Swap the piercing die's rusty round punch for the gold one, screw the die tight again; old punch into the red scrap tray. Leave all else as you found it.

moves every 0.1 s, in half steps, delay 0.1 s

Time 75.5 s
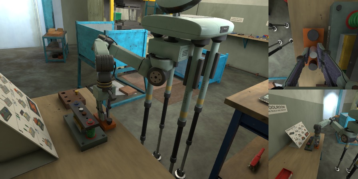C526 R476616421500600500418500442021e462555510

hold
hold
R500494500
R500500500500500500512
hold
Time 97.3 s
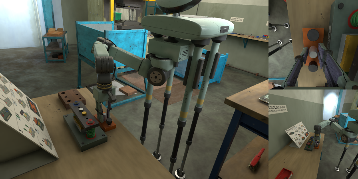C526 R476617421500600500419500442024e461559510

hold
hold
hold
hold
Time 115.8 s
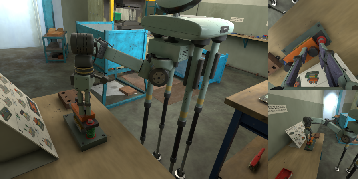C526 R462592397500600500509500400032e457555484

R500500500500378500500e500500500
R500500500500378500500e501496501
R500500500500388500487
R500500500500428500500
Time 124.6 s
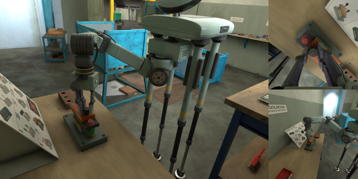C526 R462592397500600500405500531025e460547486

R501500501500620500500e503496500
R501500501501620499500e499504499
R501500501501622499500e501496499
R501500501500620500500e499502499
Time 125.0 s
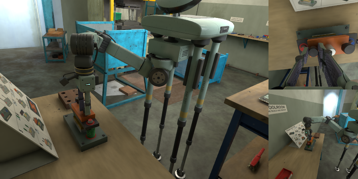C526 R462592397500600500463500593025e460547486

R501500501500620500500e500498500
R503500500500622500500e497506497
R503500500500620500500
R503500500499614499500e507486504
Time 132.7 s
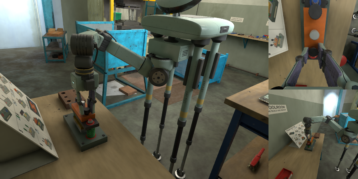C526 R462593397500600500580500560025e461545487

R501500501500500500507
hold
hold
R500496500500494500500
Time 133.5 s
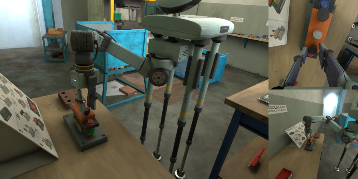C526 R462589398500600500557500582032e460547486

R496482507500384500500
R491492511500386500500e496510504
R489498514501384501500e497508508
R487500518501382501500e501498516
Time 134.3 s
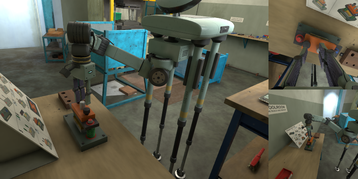C526 R458584403500600500413500548032e458552489

R481500527500384500500e504496524
R481500527500384500500e504500524
R483500525500386500500e503502523
R481500524500382500500e501504521
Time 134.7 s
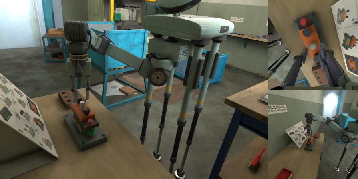C526 R454584408500600500406500467032e459552494

R483500523500384500500e506494520
R486500520501384501500e506496520
R487500518501382501500e506494517
R490502515500382500500e501504513
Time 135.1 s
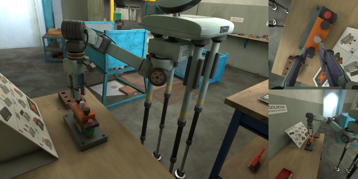C526 R451584413500600500461500408032e460552498

R493510510500386500500e501504510
R494518506500386500500e497512506
R497524503500384500500e499508507
R499528501500392500500e494518506
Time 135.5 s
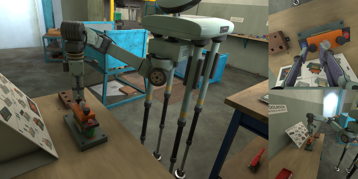C526 R449586416500600500544500410032e460553501

R500524500500430500500
R501518499500474500487
hold
hold
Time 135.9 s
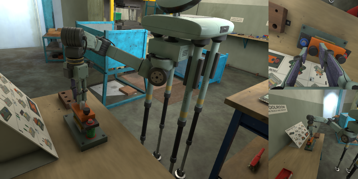C526 R449591416500600500583500444032e459557501

R500500500500500500500
hold
hold
R500500500500508500493
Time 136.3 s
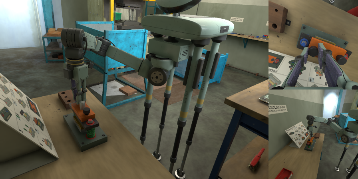C526 R449591416500600500583500444025e459557502

R500500500500548500504
R500502500500594500500
R501502499500618500500
R501502499500618500500
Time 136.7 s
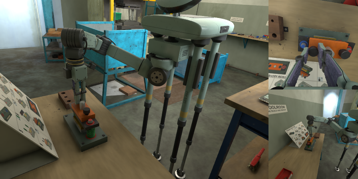C526 R449591416500600500559500419025e460554502

R500502500500620500500e523454509
R500502500500622500500e513476504
R500502500500624500500e506490500
R501502499500620500500e499504499
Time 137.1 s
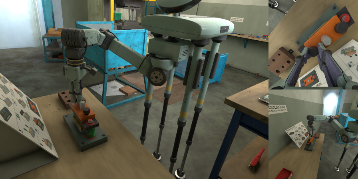C526 R449591416500600500476500403025e463547504

R501502499500624500500e501496501
R500502500500620500500e500500500
R500502500500620500500e499502499
R500502500500620500500e499502499
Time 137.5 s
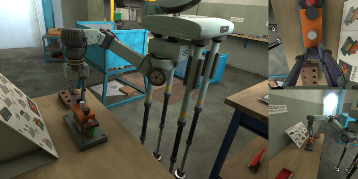C526 R449591416500600500410500456025e464546504

R500502500500622500500e496506499
R500502500500620500500e500500500
R500502500500620500500e500500500
R500502500500622500500e503496500
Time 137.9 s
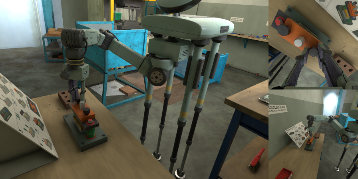C526 R449592416500600500408500540025e463547503

R500502500500620500500e497504500
R500502500500622500500e499502501
R500502500500622500500e497504500
R500502500500622500500e503498500
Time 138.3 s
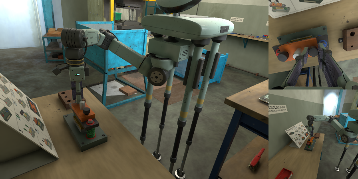C526 R449592416500600500472500596025e463546503

R500502500500620500500e501500501
R500502500500622500500e499504501
R500502500500620500500e500500500
R500502500500614500500
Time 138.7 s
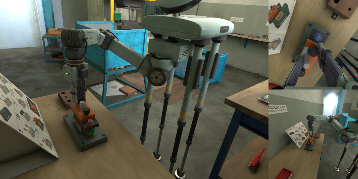C526 R449592416500600500556500583025e463547503

R500502500500572500500
R500502500500530500500
hold
hold
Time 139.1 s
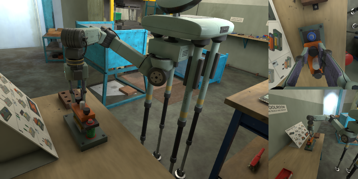C526 R449592416500600500591500542025e465543504

R500500500500498500510
R500500500500498500507
hold
R500500500
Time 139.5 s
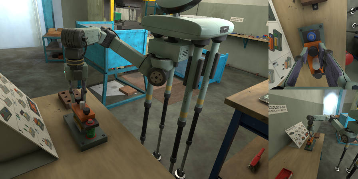C526 R449592416500600500591500542032e465543504

R500500500500492500500
R500500500500452500500
R500498500500408500500
R500500500500384500500e476548496
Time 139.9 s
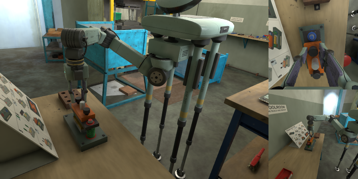C526 R449592416500600500585500553032e464545504

R500500500500380500500
R501500499500378500500
R500500500500378500500e490522496
R500500500500378500500e496510499
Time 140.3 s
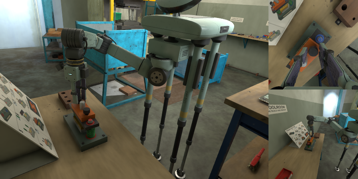C526 R449591416500600500515500599032e460554502

R500500500500380500500e500500500
R500500500500380500500e500500500
R500500500500378500500e503494500
R500500500500378500500e501498501
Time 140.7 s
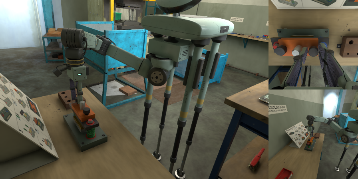C526 R449592416500600500434500575032e459555502

R500500500500378500500e501496501
R500500500500378500500e499502499
R500500500500376500500e497506500
R500500500500378500500e500502500
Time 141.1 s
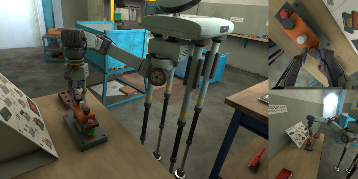C526 R449591416500600500400500498032e460555502

R500500500500380500500e500500500
R499500501500378500500e501498501
R496500501500378500500e499502499
R489500500500380500500e500498497
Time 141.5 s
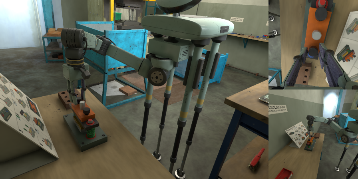C526 R449591416500600500439500421032e459555502

R486500497500378500500e499500496
R497500497500378500500e501494499
R510500499500378500500
R513500502500378500500e503496503
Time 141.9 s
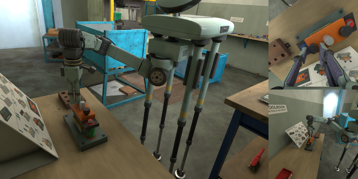C526 R447592416500600500520500402032e459555502

R507502501500388500487e501500504
R503500503500426500500
R503500500500470500500
hold
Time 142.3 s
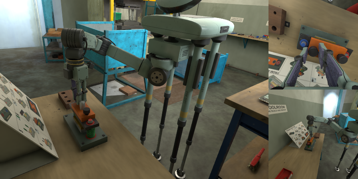C526 R449592416500600500581500442027e459556502

hold
R500500500500500500493
R500500500500508500504
R501500499500550500500
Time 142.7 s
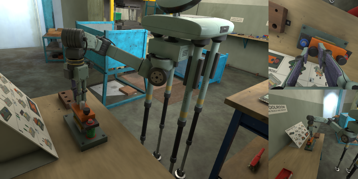C526 R449592416500600500583500444025e459556502

R501500499500594500500
R501500499500616500500e520458509
R500500500500622500500
R500500500500620500500e516468504
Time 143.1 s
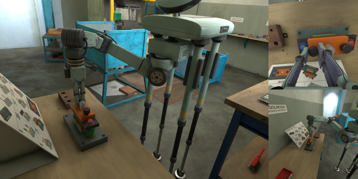C526 R449592416500600500541500409025e461551503

R500500500500622500500e507484501
R500500500500620500500e499502501
R500500500500620500500e500498500
R500500500500622500500e500500500
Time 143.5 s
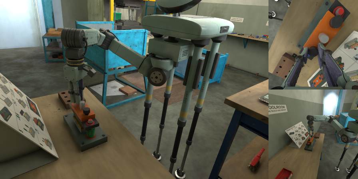C526 R449592416500600500456500410025e463547503

R500500500500620500500e503496500
R500500500500620500500e499504499
R500500500500622500500e499502499
R500500500500620500500e499502501
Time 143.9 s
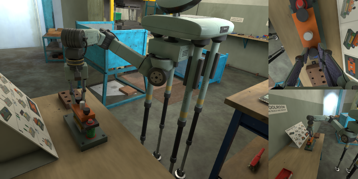C526 R449592416500600500403500477025e463546503

R500500500500620500500e503494500
R500500500500620500500e501498501
R500500500500622500500e499504501
R501500501500620500500e500500500
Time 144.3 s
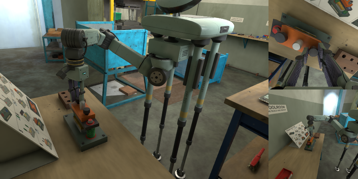C526 R449592416500600500420500559025e464546504

R501500501500622500500e497506500
R501500501500624500500e503496500
R501500501500620500500e500500500
R501500501500620500500e501496499
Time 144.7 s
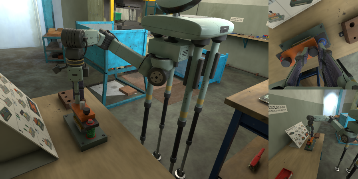C526 R449592416500600500494500600025e463546504

R500500500500620500500e499502499
R503500500500622500500
R501500499500616500500e500498500
R501500499500574500500
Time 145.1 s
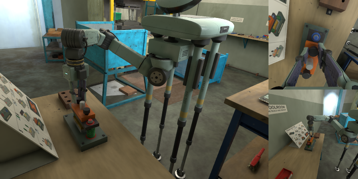C526 R449592416500600500572500569025e464545504

R501500499499528499500e494512500
hold
hold
R501500499500498500510
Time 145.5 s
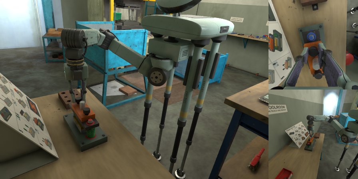C526 R449592416500600500591500541025e463546504

R501500499500498500507
hold
hold
R500500500500492500500
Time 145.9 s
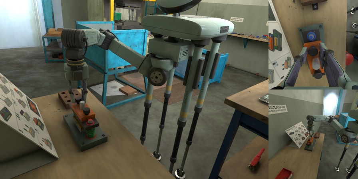C526 R449592416500600500591500541033e463546503

R500500500500452500500
R500500500500406500500
R500500500500384500500
R500500500500378500500e479548490
